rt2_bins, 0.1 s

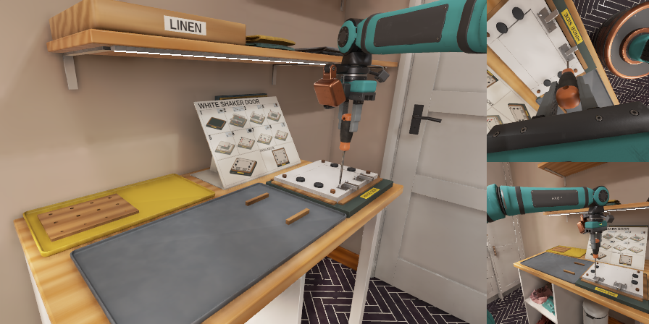R 599 4 221, 0 0 -100, -97 -26 0, 31. Base. Camera -92 430 352, 94 -18 -30, -19 -98 1

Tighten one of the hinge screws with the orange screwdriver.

0 128 128 128 128 128 128 196 128 128 128
